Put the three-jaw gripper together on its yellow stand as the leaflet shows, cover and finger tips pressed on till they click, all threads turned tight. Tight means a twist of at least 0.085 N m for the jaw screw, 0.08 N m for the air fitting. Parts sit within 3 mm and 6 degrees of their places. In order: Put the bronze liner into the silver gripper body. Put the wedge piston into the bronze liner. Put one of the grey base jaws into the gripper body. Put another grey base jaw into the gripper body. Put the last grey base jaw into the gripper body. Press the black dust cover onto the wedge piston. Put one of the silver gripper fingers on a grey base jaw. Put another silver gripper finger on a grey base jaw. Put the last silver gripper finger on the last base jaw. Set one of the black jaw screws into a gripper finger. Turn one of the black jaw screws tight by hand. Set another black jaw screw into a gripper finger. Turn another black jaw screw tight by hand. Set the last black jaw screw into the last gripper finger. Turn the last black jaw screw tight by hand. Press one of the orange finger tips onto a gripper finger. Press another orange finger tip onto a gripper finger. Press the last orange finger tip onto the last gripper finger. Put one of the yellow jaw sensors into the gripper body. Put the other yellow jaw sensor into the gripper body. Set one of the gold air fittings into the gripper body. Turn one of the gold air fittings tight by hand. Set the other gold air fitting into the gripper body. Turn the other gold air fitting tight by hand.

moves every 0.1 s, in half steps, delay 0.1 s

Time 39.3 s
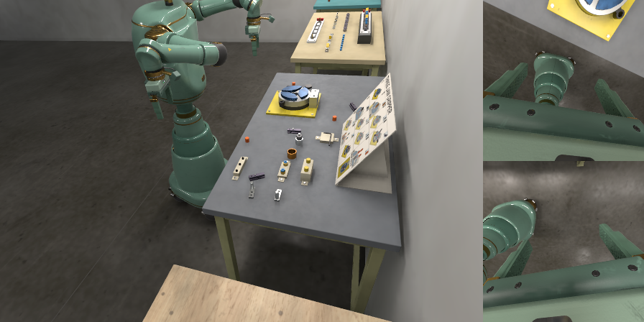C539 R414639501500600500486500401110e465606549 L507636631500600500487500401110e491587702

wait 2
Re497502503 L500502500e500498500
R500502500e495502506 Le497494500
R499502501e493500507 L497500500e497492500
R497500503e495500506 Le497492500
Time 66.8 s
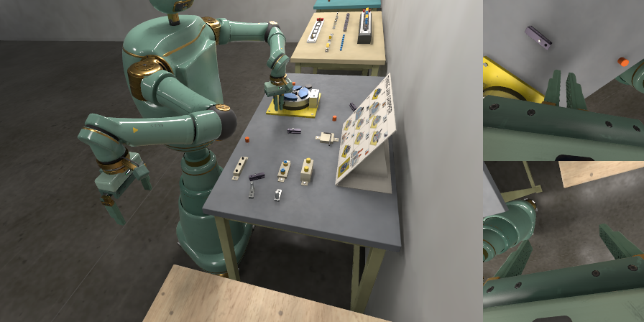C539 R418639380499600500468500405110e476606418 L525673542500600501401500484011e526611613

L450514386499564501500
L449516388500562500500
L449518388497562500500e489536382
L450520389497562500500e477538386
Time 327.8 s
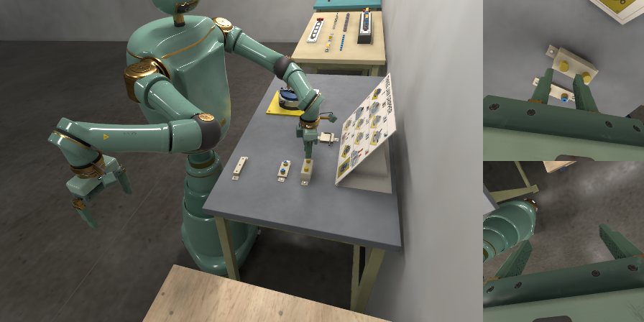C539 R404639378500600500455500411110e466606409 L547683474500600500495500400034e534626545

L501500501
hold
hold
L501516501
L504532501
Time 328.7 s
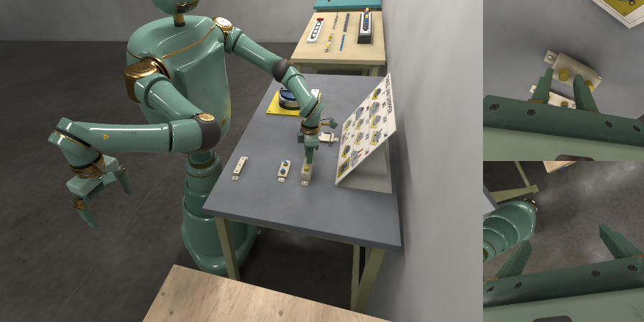C539 R404639378500600500455500411110e466606409 L548691474500600500495500400034e531630544

hold
hold
L499498501500500500466
hold
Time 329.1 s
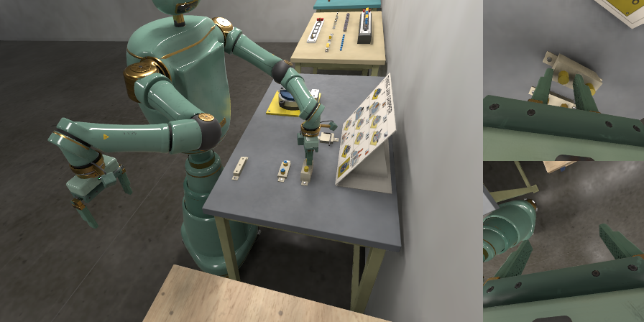C539 R404639378500600500455500411110e466606409 L548692474500600500495500400034e531630544

hold
L500500500
hold
hold
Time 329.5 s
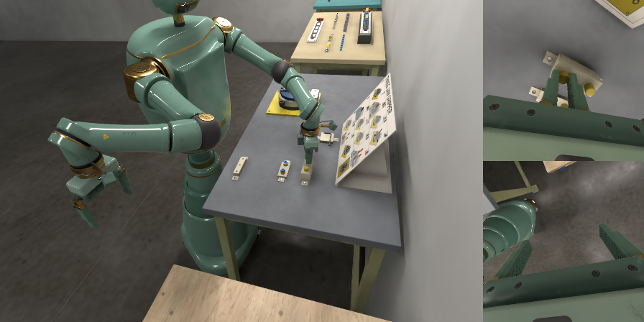C539 R404639378500600500455500411110e466606409 L548691474500600500495500400015e531630544

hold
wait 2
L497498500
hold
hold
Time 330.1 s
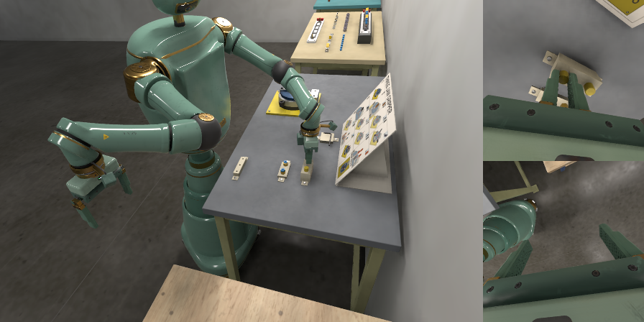C539 R404639378499600500455500411110e466606409 L548691474500600500495500400016e531630544

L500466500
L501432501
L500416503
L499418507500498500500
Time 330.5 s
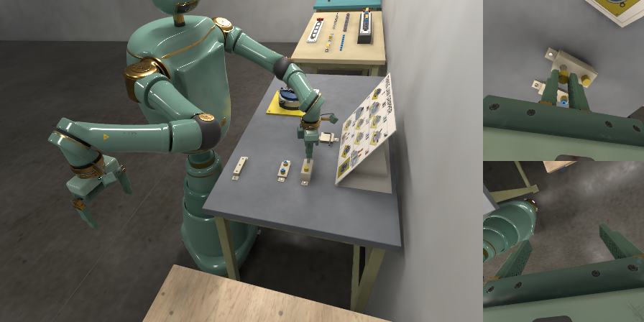C539 R404639378500600500455500411110e466606409 L548680474500600500494500400017e535625546

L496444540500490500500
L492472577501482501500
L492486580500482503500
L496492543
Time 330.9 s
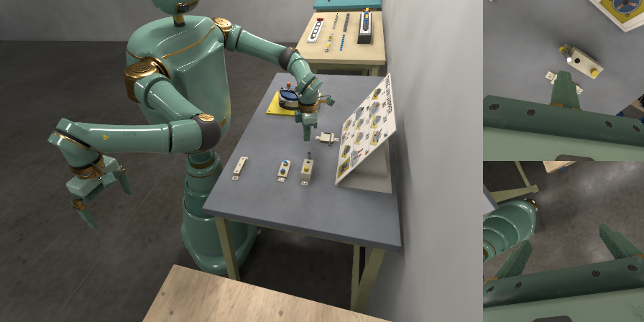C539 R404639378500600500455500411110e466606409 L547672485501600499503499400000e539621555

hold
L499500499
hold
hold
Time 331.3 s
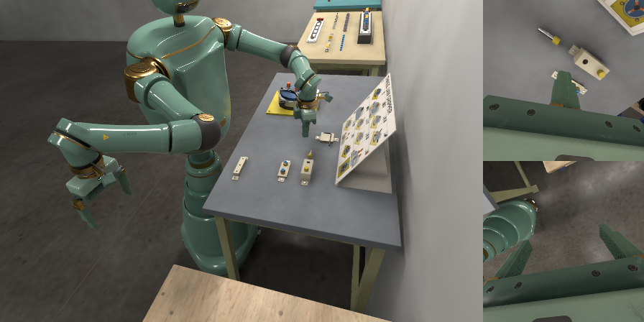C539 R404639378500600500455500411110e466606409 L547671488500600499505499400000e541621560

L500504503500518506532
L500510500500536511500
L501514501502548513500
L502518504503556514500
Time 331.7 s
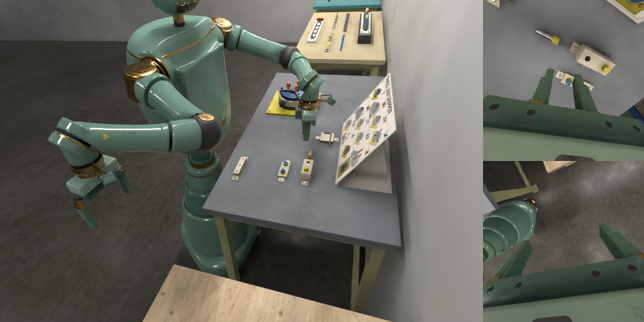C539 R404639378500600500455500411110e466606409 L547673488494600500487500401032e540622560

L503524506506564517500
L503526506508568518500
L503526506511572518500
L506528508513576515500e474512446
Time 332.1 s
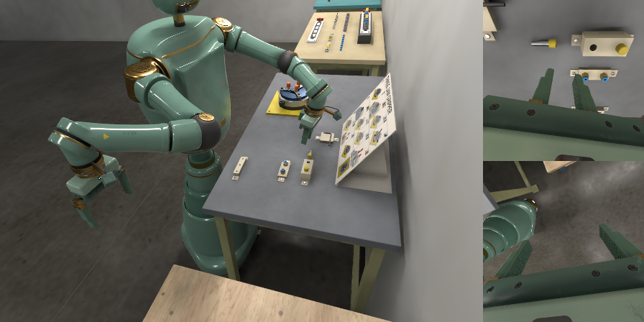C539 R404639378499600500455500411110e466606409 L548678489484598511442499419032e538624554

L507530510516576512500e469512442
L507530510519576509500
L510530509520574505500
L514530508520570502500
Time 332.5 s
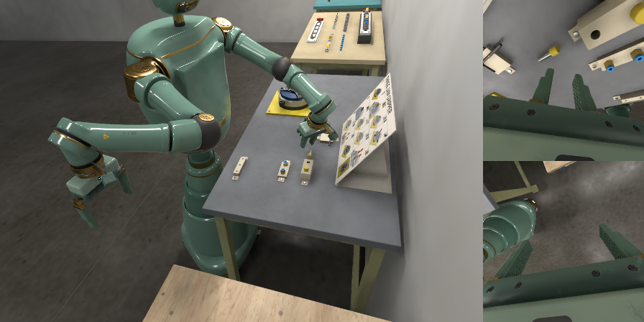C539 R404639378499600500455500411110e466606409 L550686491488593536404499471032e530627539

L513528507518566501500
L512526505517560499500
L513524504514552497500
L511520502511542497500
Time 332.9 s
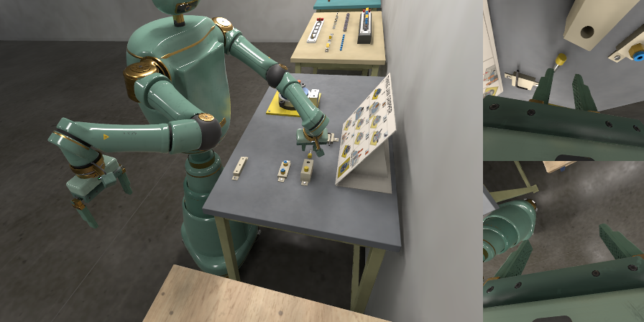C539 R404639378499600500455500411110e466606409 L552692492507587549401499516032e524629532

L507512501507526495500
hold
hold
hold
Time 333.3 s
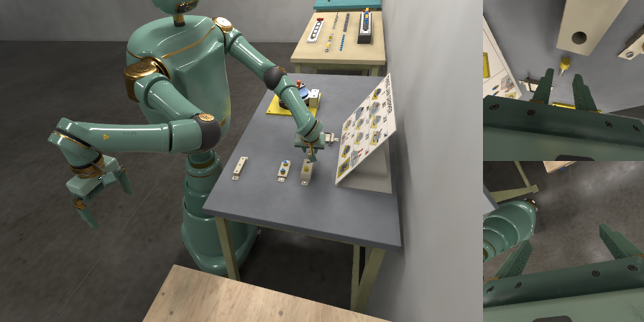C539 R404639378500600500455500411110e466606409 L553693492514585550404500527032e523630532

L500516503500502500500
L500532503499504501500
L499532504
L499526504
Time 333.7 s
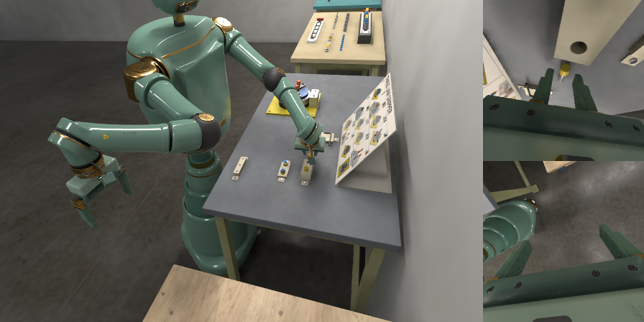C539 R404639378500600500455500411110e466606409 L554699493514585550404499529032e521632531

L500518503
L500512500
L500510500
L499506501
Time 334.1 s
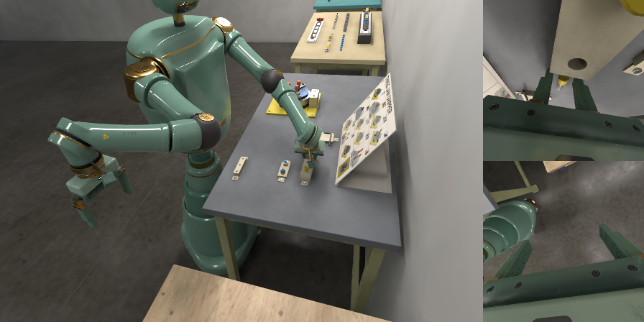C539 R404639378500600500455500411110e466606409 L554702493514586550404499529032e520633530

L499504501
hold
L499504501500500500500
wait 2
L499500501
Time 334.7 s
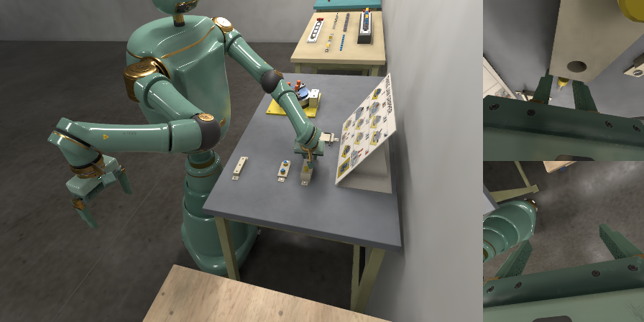C539 R403639378500600500455500411110e466606409 L554702493515585550404500529032e519633530

L499498501
L499496501
hold
hold
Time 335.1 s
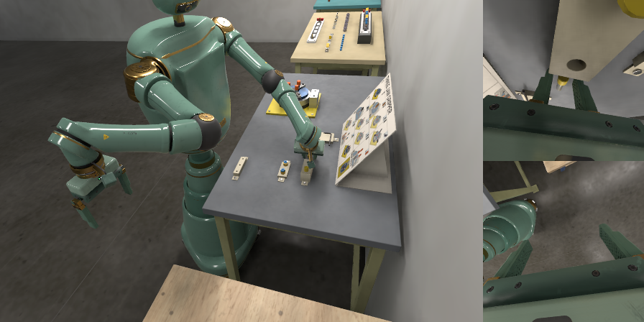C539 R404639378500600500455500411110e466606409 L553702493515585550404500529032e520633530

hold
L501500501500500500468
hold
hold
hold
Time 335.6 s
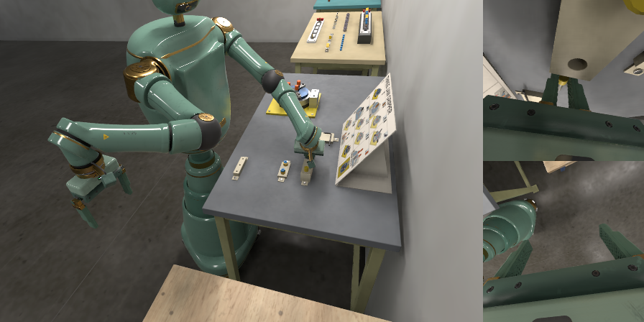C539 R404639378500600500455500411110e466606409 L554702494515585550404500529016e520633530

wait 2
L497466506489498503500
L494432516478496507500
L493422537469494510500
L488424551465494511500
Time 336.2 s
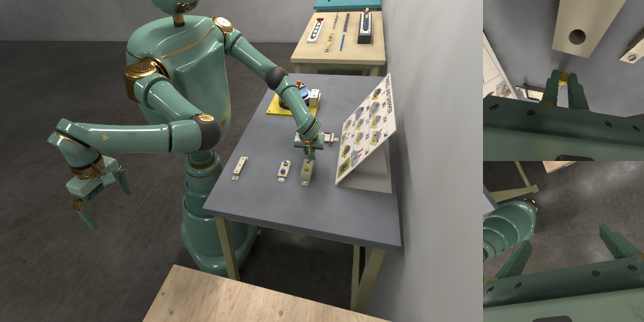C539 R404639378500600500455500411110e466606409 L553693496512591539404501528016e530634548

L484424564461492513500
L479424579455492516500
L477428590453492516500
L477434599451492515500
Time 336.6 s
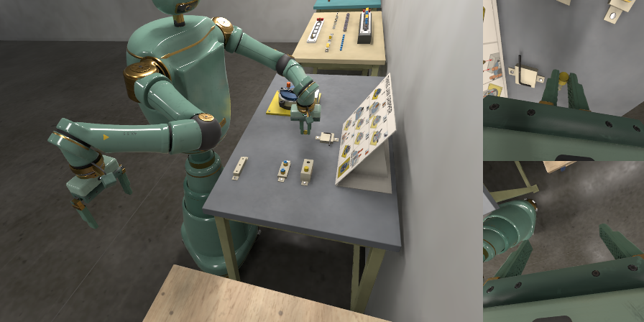C539 R404639378500600500455500411110e466606409 L549678508505599512403502523016e537632573

L479442597454494512500
L480452593458494510500
L484462580468496508500
L487472564476496505500
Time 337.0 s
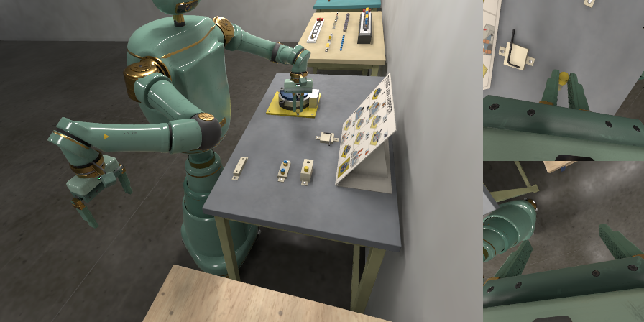C539 R404639378500600500455500411110e466606409 L544664531496597474401501517016e526629616

L492484541485498502500
L497492519
hold
hold
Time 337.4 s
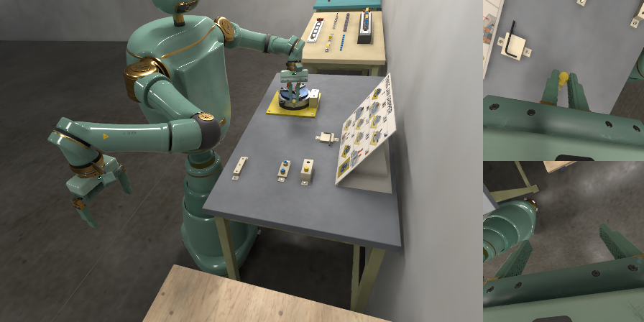C539 R403639378500600500455500411110e466606409 L542661538495594465401501516016e521626624

hold
B500500504
L500500500 B500500516
B500500532
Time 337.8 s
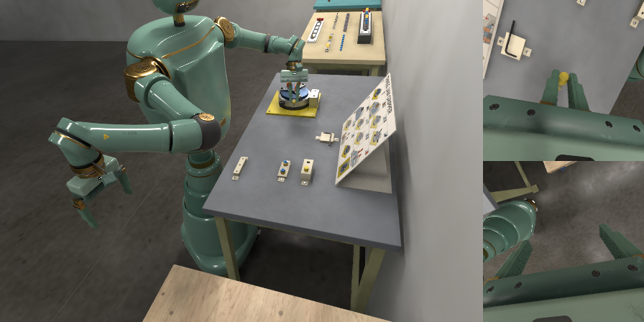C539 R405639378500600500456500410110e469606409 L542661540496594465401501515016e519626626

B500500547
B500500558
B500500564
B500500565
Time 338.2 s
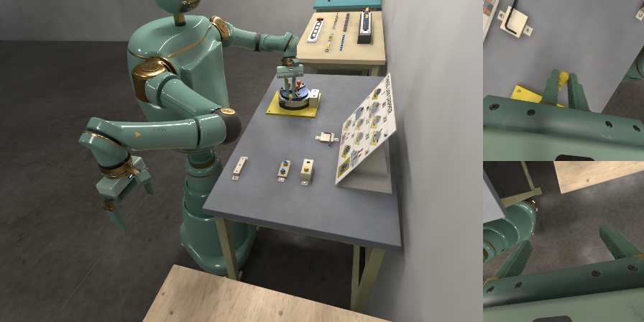C539 R428639375500600500470500404110e488606417 L539662556501594465400501500016e501626639

B500500561
B500500552
B500500539
B500500523
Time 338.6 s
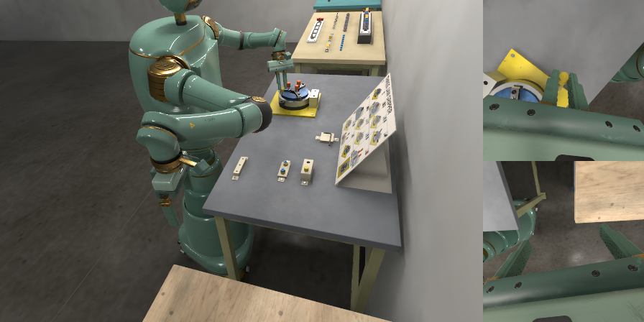C539 R454639377499600500487500401110e504606427 L532662574507594466402501482016e482626649

hold
hold
hold
hold
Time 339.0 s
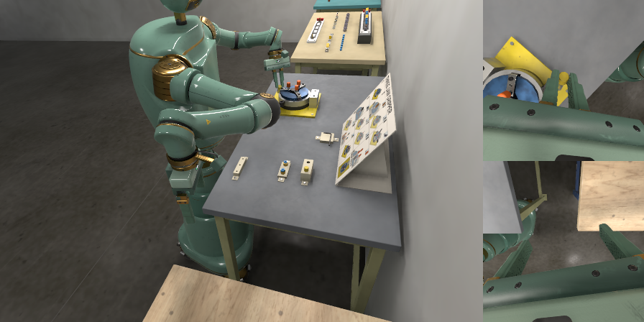C539 R458639378499600500490500401110e506606428 L531661577508594466402501480016e481626649

hold
Le498516493
Le495534485
Le493544478
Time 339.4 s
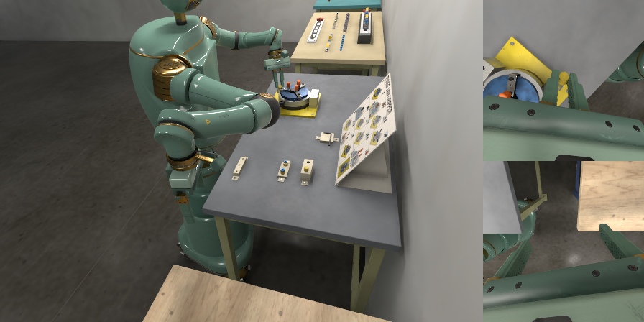C539 R458639378500600500490500401110e505606428 L531661577508594466402501480016e480630648

L499498504e491542478
L494492530496496499500e468516506
L493484561489492498500e438484538
L495484591480490495500e410476548
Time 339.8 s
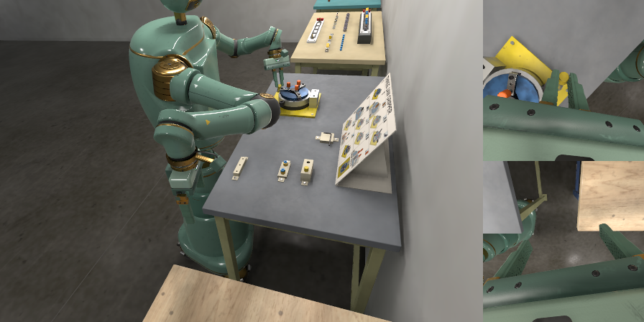C539 R458639377500600500490500401110e505606428 L531661579509593465402501479016e477634646

L503490609474488493500e398494531
L516500615470484491500e407524504
L526510616468480490500e430544482
L535524613467480489500e458552469
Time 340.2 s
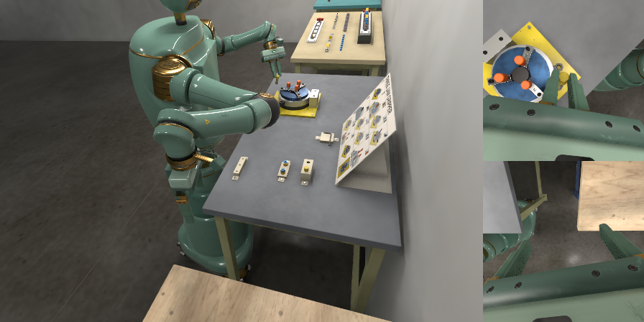C539 R458639378500600500490500401110e505606428 L532659605520582446405501468016e453637651

L544534606467480486500e489550465
L551544590471482487500e513544465
L553550570475484488500
L547548546481488491500
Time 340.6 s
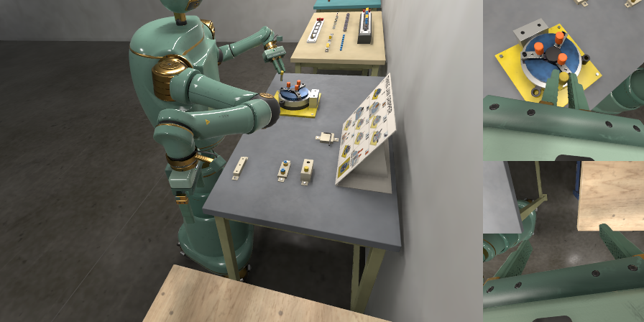C539 R458639378500600500490500401110e505606428 L540665625533566433410501456016e452644646

L538542527490490493500
L522524512
L507510501499498499500
hold
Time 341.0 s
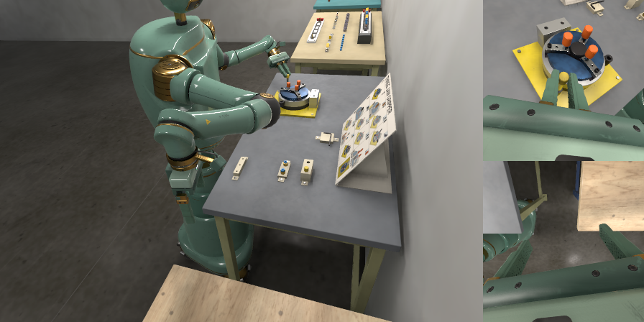C539 R458639378500600500490500401110e505606428 L548673633542557429413501450016e459648641

hold
hold
L501502499
L501508499
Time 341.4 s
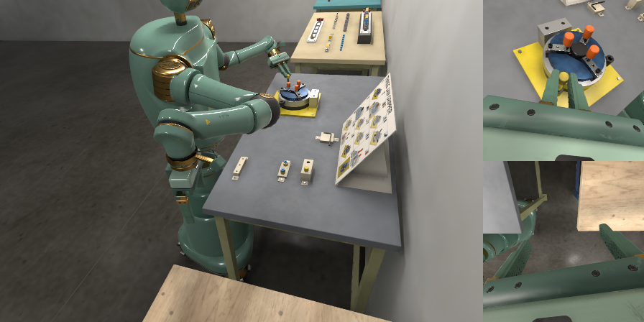C539 R458639378500600500490500401110e505606428 L548674632542557429413501450016e459648641

L501508499
L501506499
L500506500
hold
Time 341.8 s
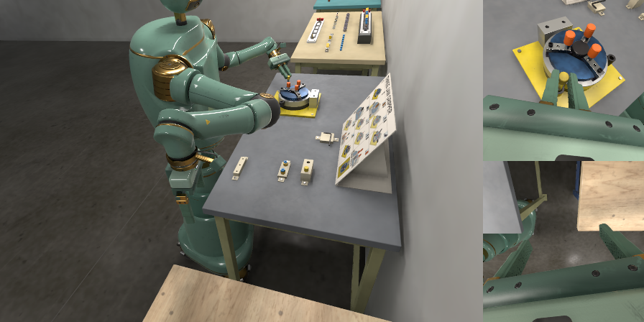C539 R458639378500600500490500401110e505606428 L548675632542557429413501450016e460649640

L499504499
L499504499
L500504500
L499504501
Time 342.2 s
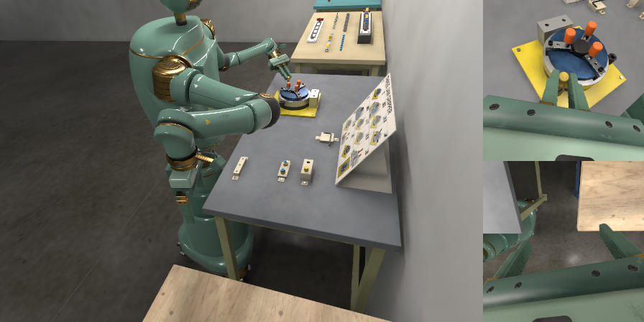C539 R458639378500600500490500401110e505606428 L548676632542557429413501450016e460649640

L499506501
L500508500
L500510500
L500510500
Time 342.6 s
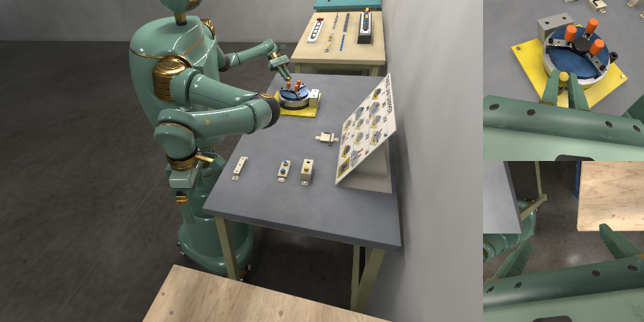C539 R458639378500600500490500401110e505606428 L548678632542557429413501450016e460650639

L499510499
L499510499
L500510500
L500510500
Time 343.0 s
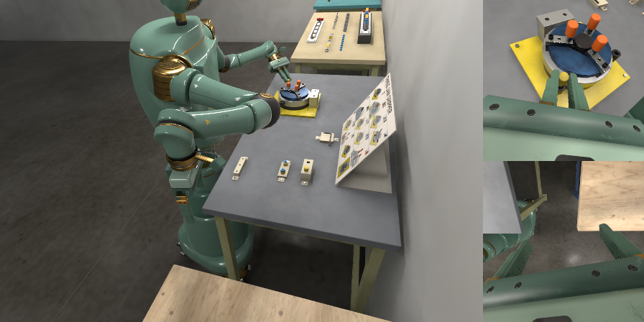C539 R458639378500600500490500401110e505606428 L548680632542557429413501450016e460651639

L500510500
L500510500
L497510500
L497512500
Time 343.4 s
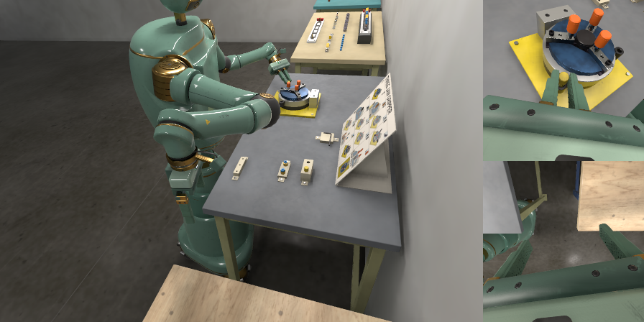C539 R458639378500600500490500401110e505606428 L548683632542557429413501450016e461651638

L500512500
L500508500
L500506500
L500504500
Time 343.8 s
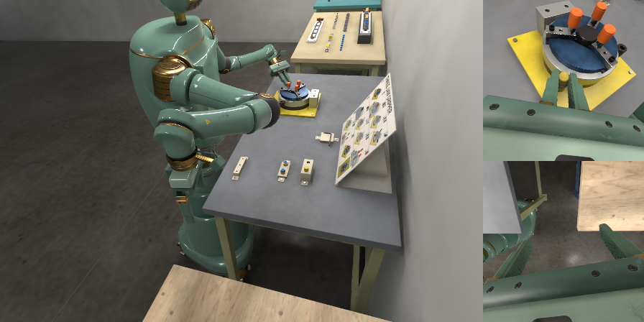C539 R458639378500600500490500401110e505606428 L548685632542557429413501450016e461652637

L500502500
hold
hold
L499500501500500500511
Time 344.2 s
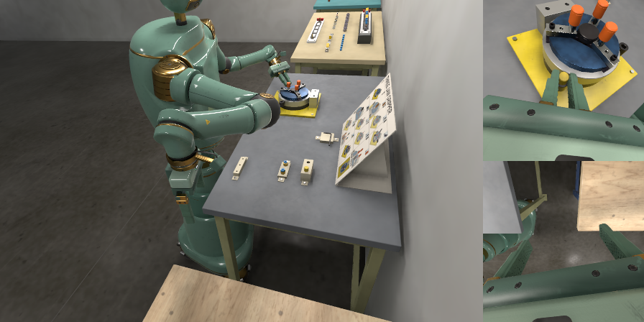C539 R458639378500600500490500401110e505606428 L549686632542557429413501450016e461652637

hold
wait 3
L499498499
hold
hold
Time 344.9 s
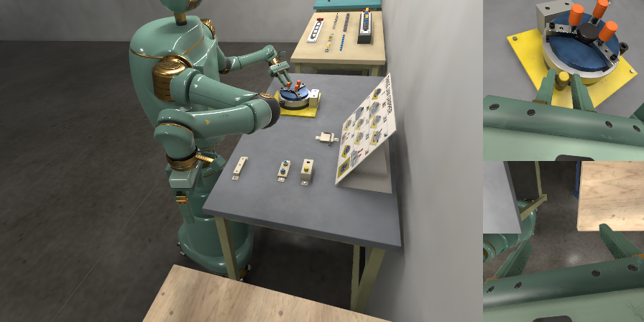C539 R458639378500600500490500401110e505606428 L548686632542557429413501450027e461652637

L499496501
L493476507
L487454518501498501500
L480444519510490507500e467480524
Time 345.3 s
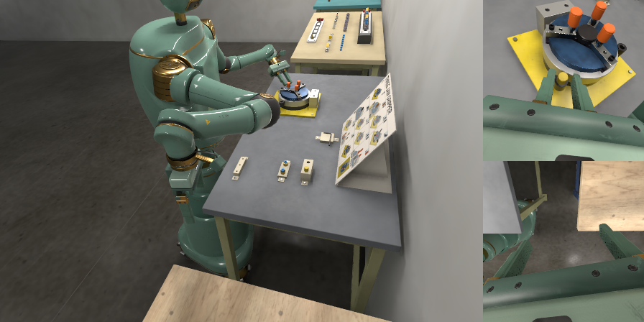C539 R458639378500600500490500401110e505606428 L548684633542557429413501450027e460651638

L478444515522482515507e457478526
L478450507531474523500
L479456499537468528500
L477462492537464534500
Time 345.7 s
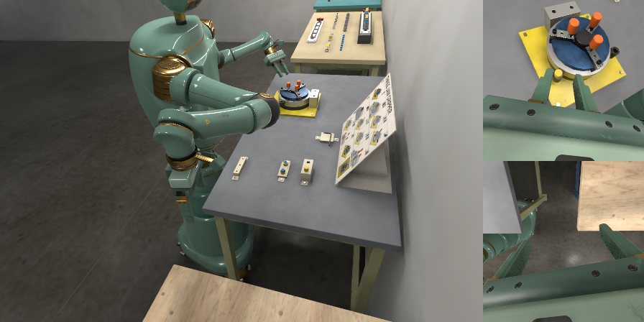C539 R458639378500600500490500401110e505606428 L542671636543575449423500436034e449643647

L475466488536462538500
L477470484533462541500
L479474481529464543500e550382552
L482480484520470535500
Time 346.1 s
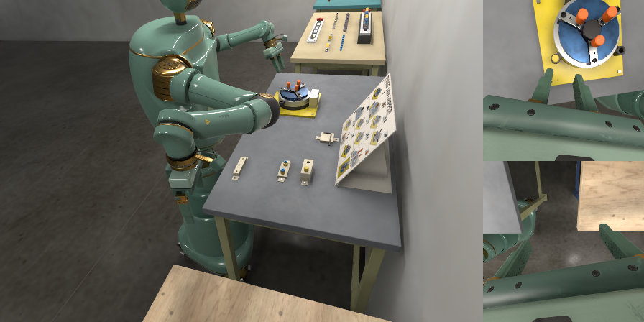C539 R458639378500600500490500401110e505606428 L538665633530593479441501419034e451628656

L487484488512478525500
L486488492509482522500e541464502
L488486489509484522500e542510490
L492486485508484521500e545514487
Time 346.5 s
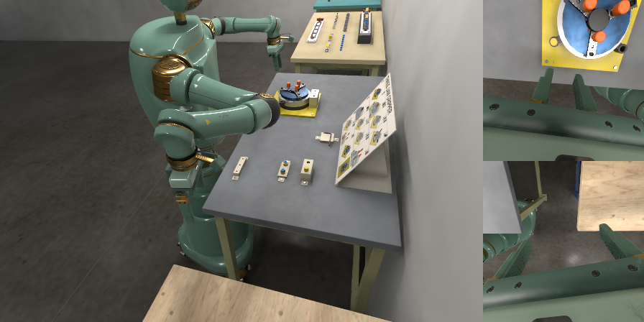C539 R458639378500600500490500401110e505606428 L534661630511599495458500409034e461610661

L495488490505488515500e532504492
L498494496e515502495
Le504500498
hold
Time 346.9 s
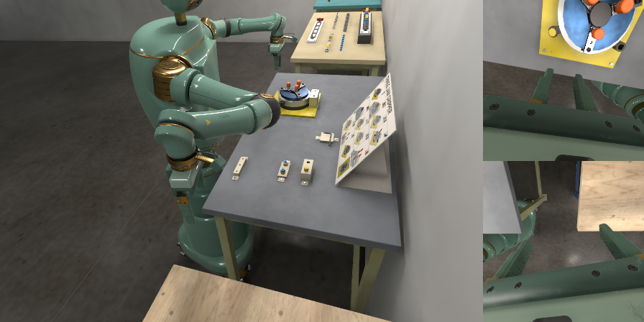C539 R458639378500600500490500401110e505606428 L534659628500600500466500406034e468612659

L500500500500500500500
B500500496
B500500483
B500500466
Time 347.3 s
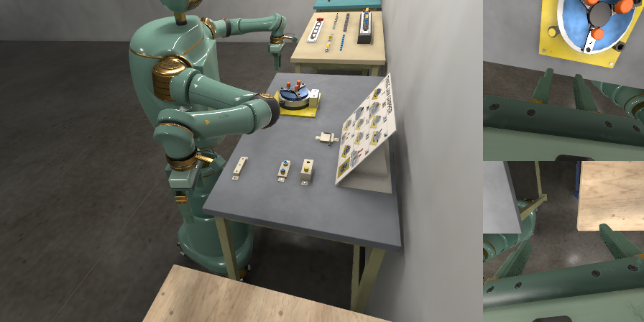C539 R456639377500600500489500401110e503606427 L535659627500600500465500406034e471612658

B500500452
L499498499 B500500442
B500500436
B500500435
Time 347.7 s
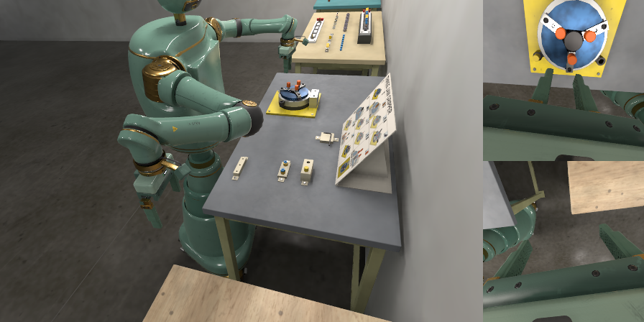C539 R433639375499600500473500404110e485606416 L549659610500600500451500413034e493612650

B500500440
B500500449
B500500463
B500500479
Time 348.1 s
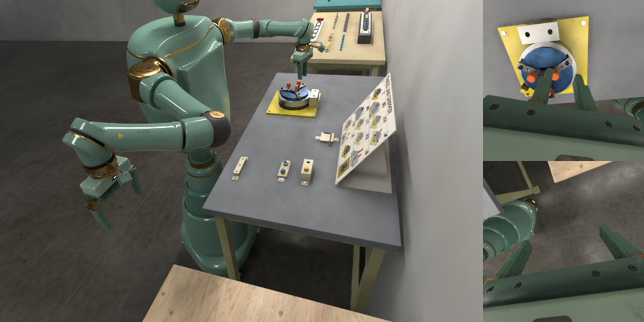C539 R407639377500600500457500410110e468606409 L562659589500600500437500423034e511612639

hold
hold
hold
hold
